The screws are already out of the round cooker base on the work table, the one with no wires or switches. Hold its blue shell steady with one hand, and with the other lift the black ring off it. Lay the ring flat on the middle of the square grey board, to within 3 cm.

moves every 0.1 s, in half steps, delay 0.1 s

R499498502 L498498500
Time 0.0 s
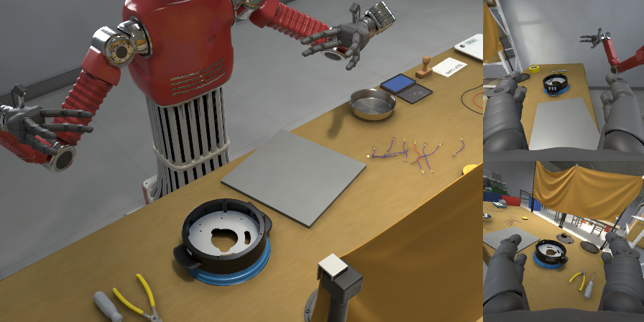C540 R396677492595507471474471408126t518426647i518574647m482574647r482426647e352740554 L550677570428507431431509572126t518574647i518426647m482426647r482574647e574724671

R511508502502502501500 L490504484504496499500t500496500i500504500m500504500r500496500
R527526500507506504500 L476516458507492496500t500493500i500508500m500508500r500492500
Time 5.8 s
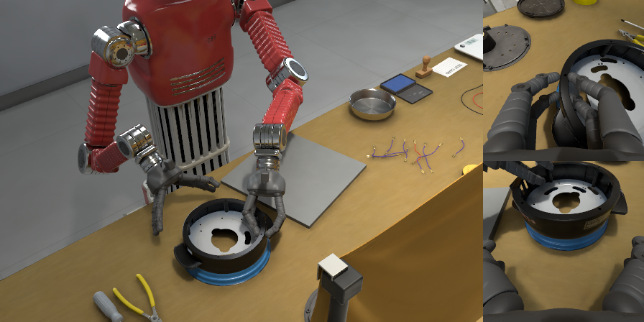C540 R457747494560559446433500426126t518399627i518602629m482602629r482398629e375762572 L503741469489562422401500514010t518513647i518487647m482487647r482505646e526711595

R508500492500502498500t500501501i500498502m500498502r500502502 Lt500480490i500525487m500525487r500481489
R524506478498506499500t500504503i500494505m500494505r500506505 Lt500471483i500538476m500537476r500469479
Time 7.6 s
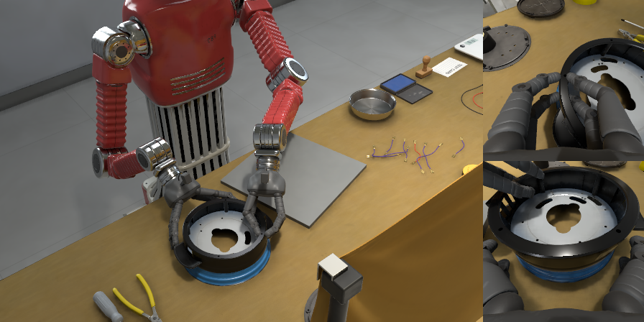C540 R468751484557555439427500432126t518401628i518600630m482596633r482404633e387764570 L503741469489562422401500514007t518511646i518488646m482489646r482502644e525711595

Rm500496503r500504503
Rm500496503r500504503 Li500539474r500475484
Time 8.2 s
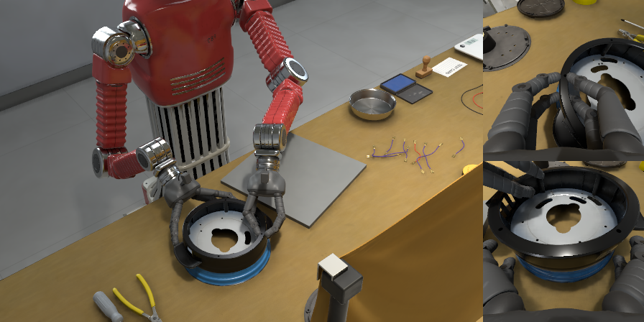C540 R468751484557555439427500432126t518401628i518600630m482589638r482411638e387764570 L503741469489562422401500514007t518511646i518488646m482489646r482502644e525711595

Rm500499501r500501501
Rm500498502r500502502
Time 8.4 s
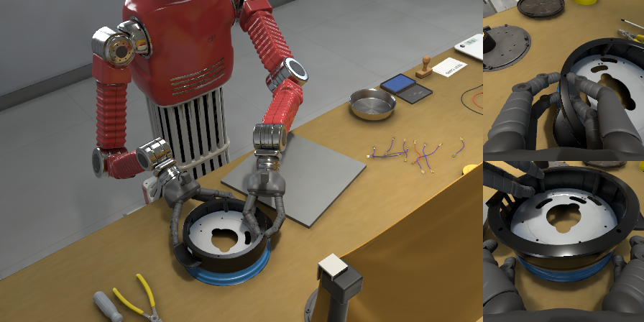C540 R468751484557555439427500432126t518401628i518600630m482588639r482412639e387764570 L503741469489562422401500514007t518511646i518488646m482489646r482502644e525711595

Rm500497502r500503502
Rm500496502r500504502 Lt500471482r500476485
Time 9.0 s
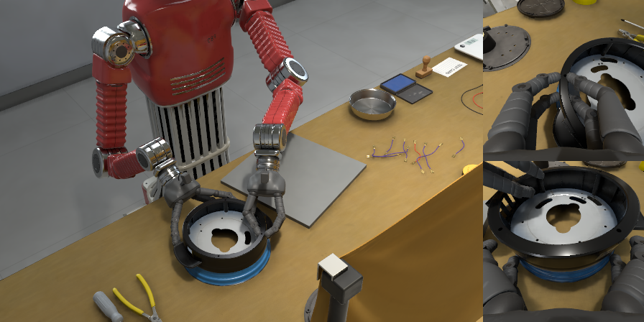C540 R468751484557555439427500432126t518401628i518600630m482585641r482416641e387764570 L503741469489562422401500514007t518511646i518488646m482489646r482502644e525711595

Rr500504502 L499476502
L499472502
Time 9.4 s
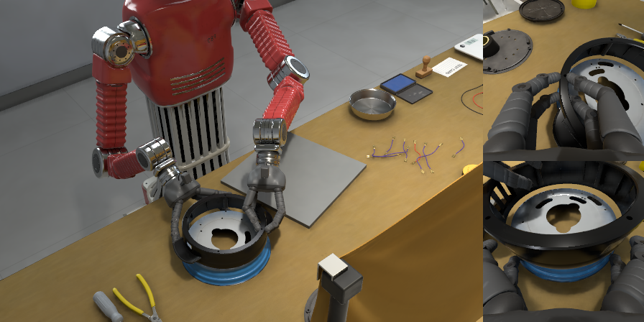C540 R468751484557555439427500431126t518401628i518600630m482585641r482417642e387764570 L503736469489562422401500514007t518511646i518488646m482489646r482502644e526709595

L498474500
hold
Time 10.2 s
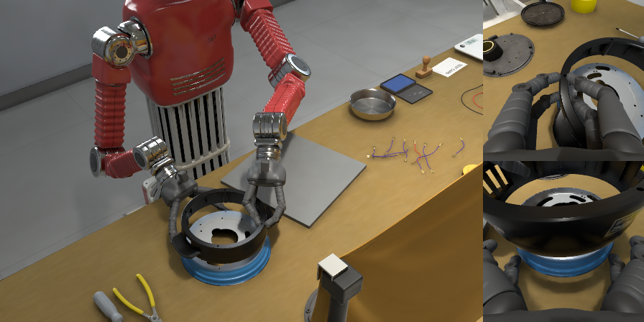C540 R465750486559554440429500430126t518401628i518600630m482583642r482418642e385764570 L503733469489562422401500514007t518511646i518488646m482489646r482502644e527707595

R434476542500480500500m500509492r500489492e421484520 L499494504t500470481i500539473r500477487
R422462528500474500500t500498499m500514490r500484489e408470503 L508488515
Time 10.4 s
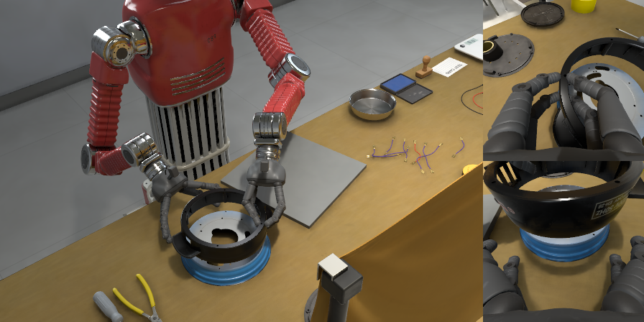C540 R459748491563554444434500425126t518401628i518602629m482586640r482415641e377763572 L503732469489562422401500514007t518511646i518488646m482489646r482502644e527707595

R418448509500472500500m500516489r500484489e410456484 L519482528
R425442495500472500500m500510493e426452472 L530478542500498502500
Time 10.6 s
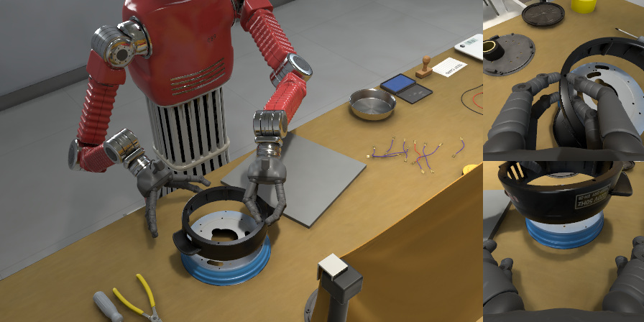C540 R450744493568554451441500419126t518400627i518603628m482595633r482405634e368760573 L504731471489562422401501514007t518511646i518488646m482489646r482502644e529708595

R440446487500476500500 L537478555
R450454487500482500500 L547486569
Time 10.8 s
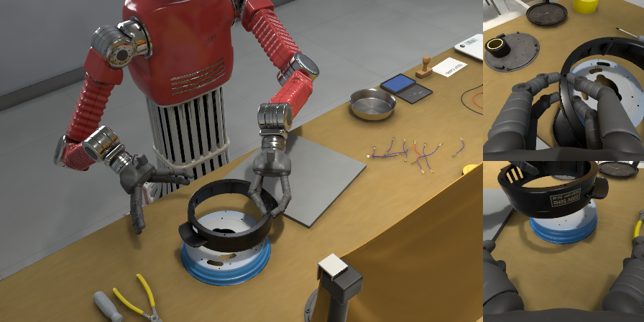C540 R443738493573554458450500414126t518399627i518603628m482602629r482398629e359754570 L508729476490562422401500513007t518511646i518488646m482489646r482502644e534709599

R460462489500486500500 L558492581e575538565
R478478495500492500500 L562498590
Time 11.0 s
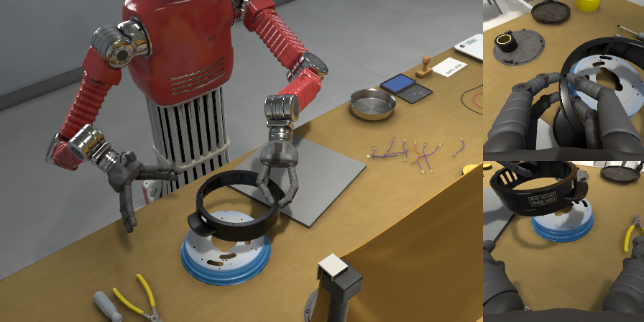C540 R438734491575554462455500411126t518399627i518603628m482601629r482398629e355750567 L514728484490562422401500513007t518511646i518488646m482489646r482502644e541712604

L562502590
R498496500 L562502590m500538474r500478487
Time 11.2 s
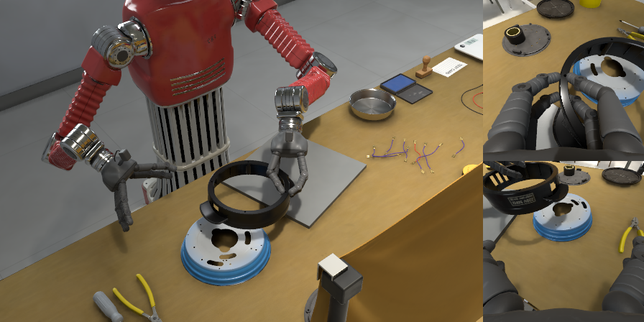C540 R436732491576554464457500410126t518399627i518603628m482601629r482398629e353749566 L520729494490562422401500513007t518511646i518488646m482489646r482502644e549716612

R499496502 L562504588
L562504590
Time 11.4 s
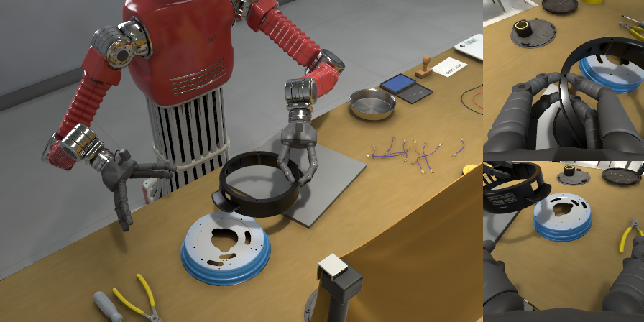C540 R436732491576554464457500410126t518399627i518603628m482601629r482398629e353749566 L527729504490562422401500513007t518511646i518488646m482489646r482502644e557719621

L564504592
L564504590
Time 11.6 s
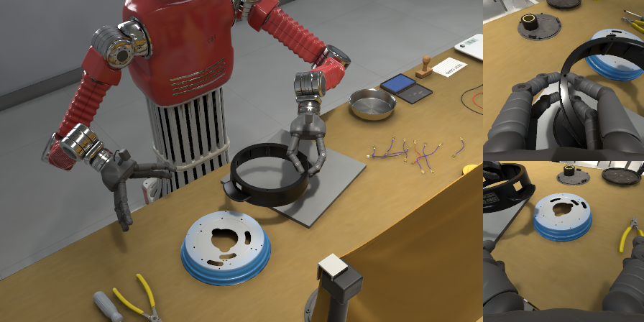C540 R436732491576554464457500410126t518399627i518603628m482601629r482398629e353749566 L534730513490562422401500513007t518511646i518488646m482489646r482502644e563721630

L562508588
L553516578
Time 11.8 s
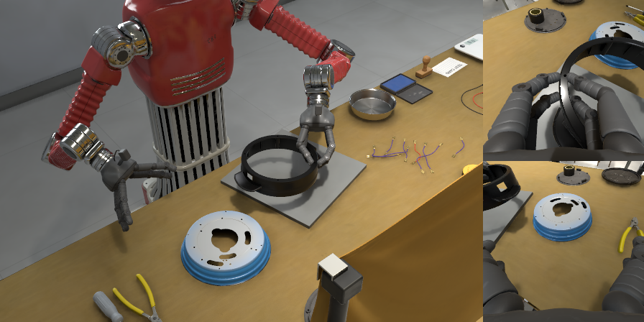C540 R436732491576554464457500410126t518399627i518603628m482601629r482398629e353749566 L541731523490562422401500513007t518511646i518488646m482489646r482502644e569721641

L544528566r500479488e517514580
L531536544
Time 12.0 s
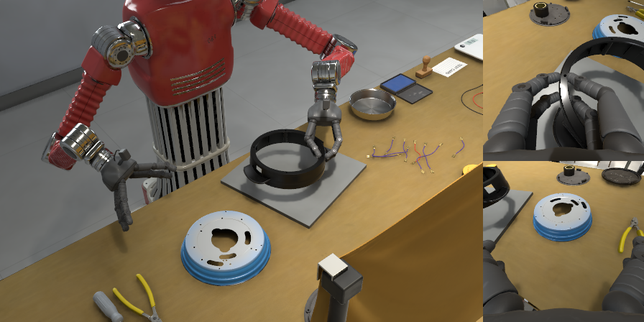C540 R436732491576554464457500410126t518399627i518603628m482601629r482398629e353749566 L547734531490562422401500513007t518511646i518488646m482489646r482502644e572722651

L518542527
L509540514
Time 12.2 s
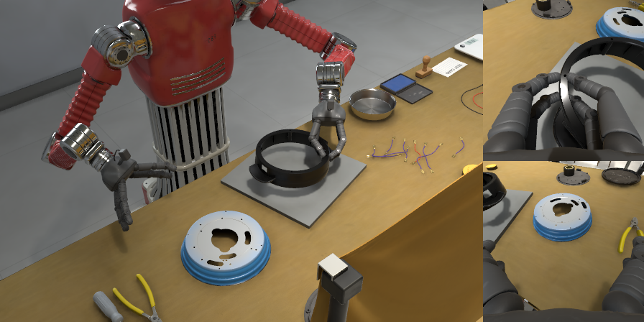C540 R436732491576554464457500410126t518399627i518603628m482601629r482398629e353749566 L550738535489562422401500513007t518511646i518488646m482489646r482502644e573724657

L504532509
L501522506
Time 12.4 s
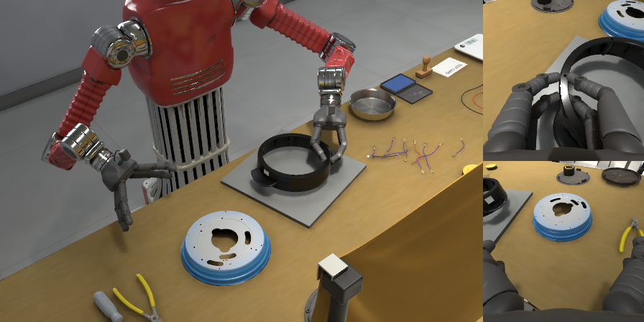C540 R436732491576554464457500410126t518399627i518603628m482601629r482398629e353749566 L551743536489562422401500513007t518511646i518488646m482489646r482502644e573725660

L501518504
hold
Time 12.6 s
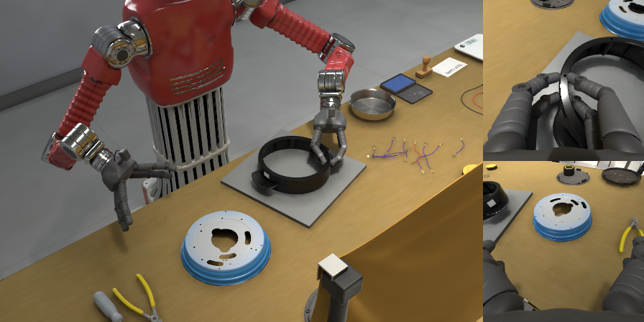C540 R436732491576554464457500410126t518399627i518603628m482601629r482398629e353749566 L551745537489562422401500513007t518511646i518488646m482489646r482502644e572726661

hold
L500502502
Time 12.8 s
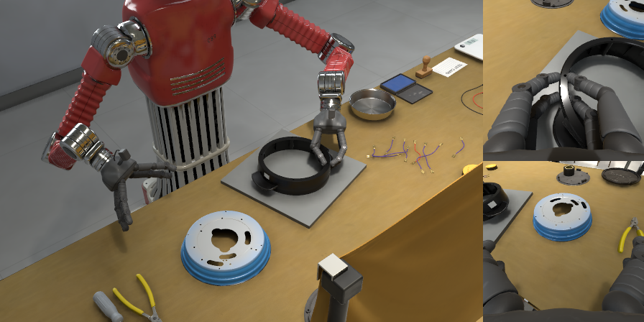C540 R436732491576554464457500410126t518399627i518603628m482601629r482398629e353749566 L551746537490562422401500513007t518511646i518488646m482489646r482502644e572727662

Lr499480489
Lt500476486i500532481m500530482r500484492
L500500500498500500500t500492496i500512495m500511495r500494498
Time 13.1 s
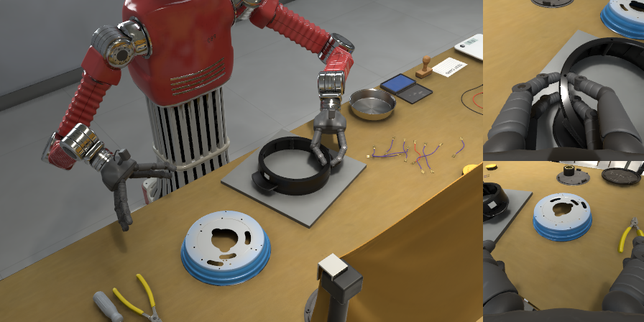C540 R436732491576554464457500410126t518399627i518603628m482601629r482398629e353749566 L551746537490562422401500513007t518511646i518488646m482489646r482502644e572726662

L500498500t500501500i500500501m500500501r500501500
L500496502i500499500m500499500
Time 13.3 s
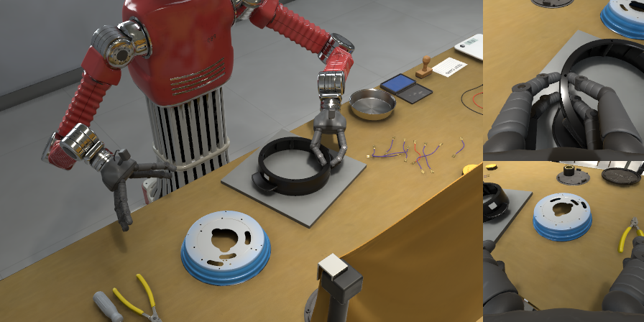C540 R436732491576554464457500410126t518399627i518603628m482601629r482398629e353749566 L551746537490562422401500513009t518513646i518488646m482488646r482503645e572727662

hold
L500494500t500499499i500499499m500500499r500500499
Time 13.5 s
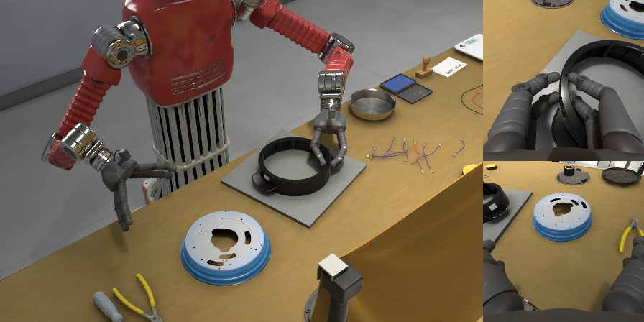C540 R436732491576554464457500410126t518399627i518603628m482601629r482398629e353749566 L551746537490562422401500513012t518514647i518487647m482487647r482504645e572727662

L500490500t500501499i500497499m500498499r500503499
L499474504t500506500i500493500m500494500r500511501
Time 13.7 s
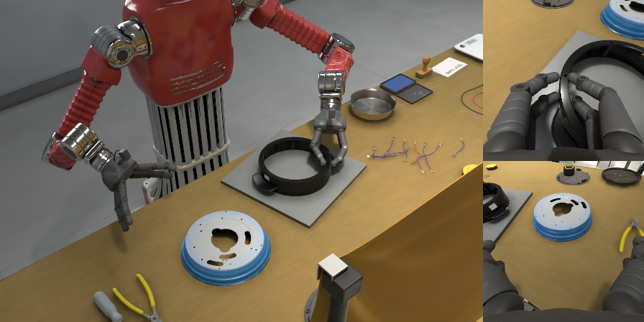C540 R436732491576554464457500410126t518399627i518603628m482601629r482398629e353749566 L551745537490562422401500513013t518514646i518486646m482486646r482504644e572726662

L500458510t500511500i500490500m500489500r500518502
L501444514t500512501i500489501m500488501r500519502
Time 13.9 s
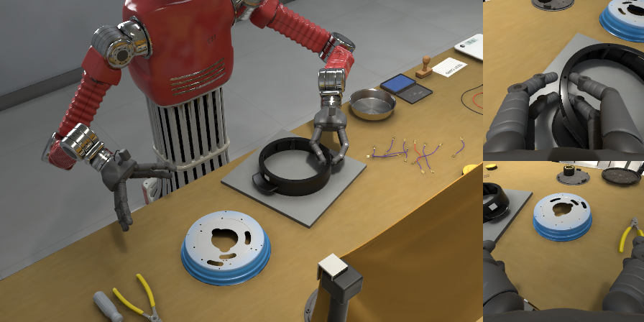C540 R436732491576554464457500410126t518399627i518603628m482601629r482398629e353749566 L551742538490561422401500513020t518518646i518482646m482483646r482510645e573726662

L501438520t500511500i500489500m500488500r500517501
L502430536t500510500i500489500m500489500r500514500
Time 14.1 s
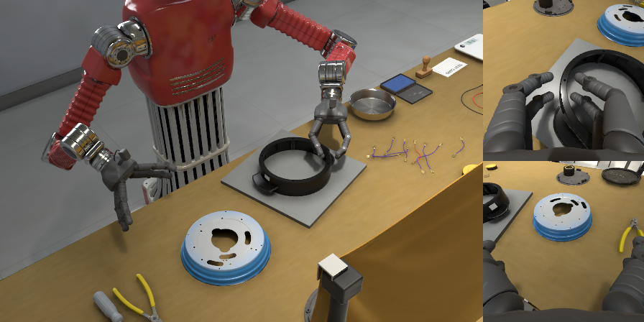C540 R436732491576554464457500410126t518399627i518603628m482601629r482398629e353749566 L551736539490561422401500513035t518526647i518475646m482475646r482522646e574723662

L508428552t500510500i500488500m500489500r500512500
L508432560t500511500i500488500m500489500r500512500
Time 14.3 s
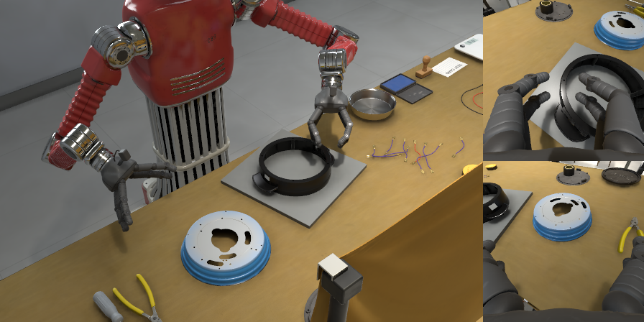C540 R436732491576554464457500410126t518399627i518603628m482601629r482398629e353749566 L552729544490561422401500513048t518532647i518468646m482468646r482531646e576720664

L506434562t500511500i500488500m500488500r500512500
L505442558t500511500i500488500m500488500r500512500
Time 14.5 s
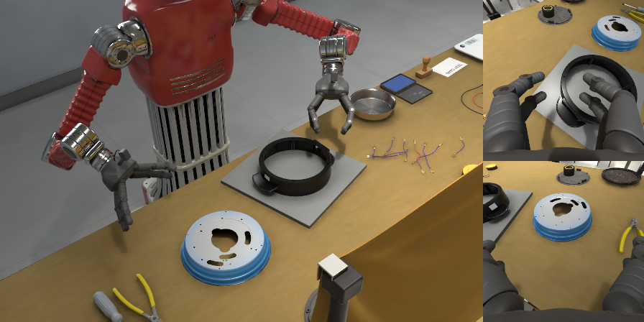C540 R436732491576554464457500410126t518399627i518603628m482601629r482398629e353749566 L553722550490561422401500513063t518539647i518461647m482461646r482538646e578716669

L507452548t500511500i500488500m500488500r500511500
L504470528t500509500i500491500m500491500r500510500
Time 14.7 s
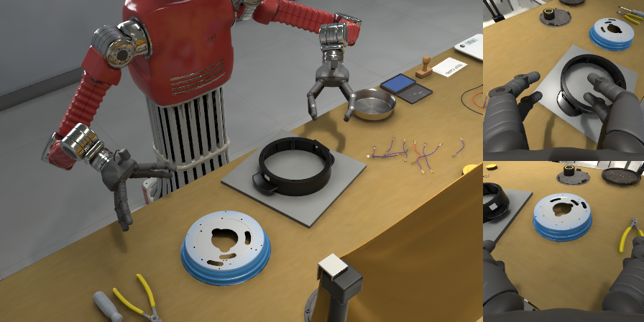C540 R436732491576554464457500410126t518399627i518603628m482601629r482398629e353749566 L554716556490561422401500513077t518547647i518454647m482454647r482545647e580712674

Lt500505500i500495500
hold
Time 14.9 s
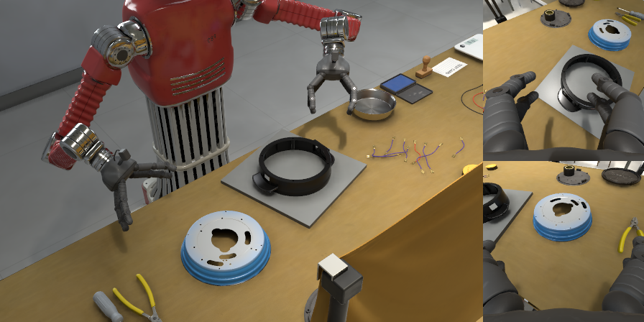C540 R436732491576554464457500410126t518399627i518603628m482601629r482398629e353749566 L554714559490561422401500513089t518552647i518448647m482448647r482551647e580710677

hold
hold
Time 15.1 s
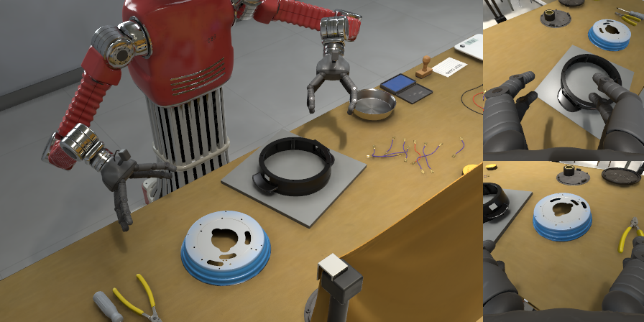C540 R436732491576554464457500410126t518399627i518603628m482601629r482398629e353749566 L554714558489561422401500513090t518553647i518447647m482447647r482553647e580710677

hold
hold
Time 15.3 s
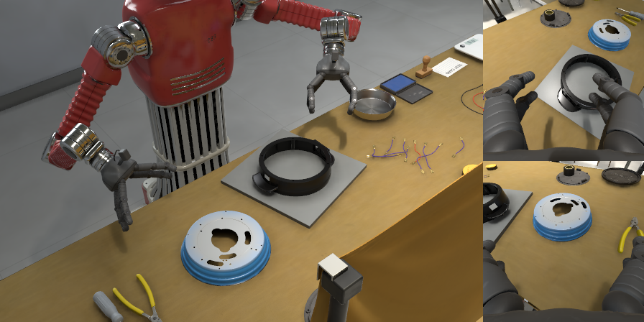C540 R436732491576554464457500410126t518399627i518603628m482601629r482398629e353749566 L554714558489561422401500513090t518553647i518447647m482447647r482553647e580710677

hold
hold
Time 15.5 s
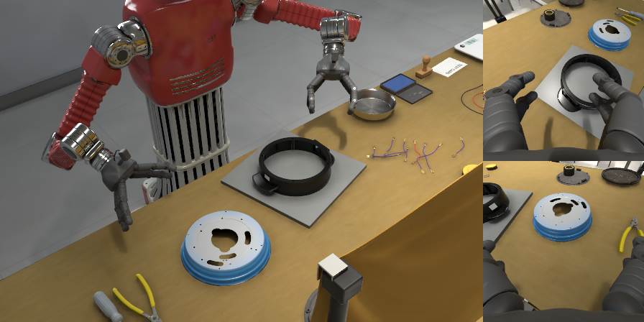C540 R436732491576554464457500410126t518399627i518603628m482601629r482398629e353749566 L554714558489561422401500513090t518553647i518447647m482447647r482553647e580710677

hold
hold
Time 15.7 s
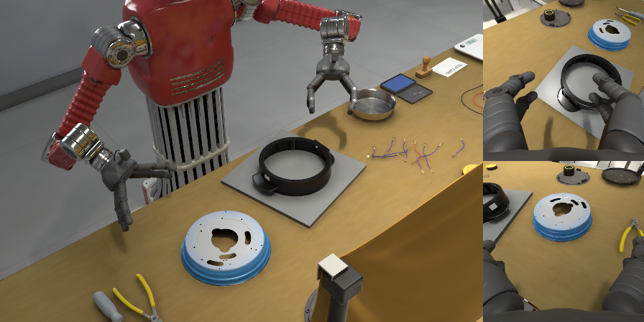C540 R436732491576554464457500410126t518399627i518603628m482601629r482398629e353749566 L554714558489561422401500513090t518553647i518447647m482447647r482553647e580710677

done
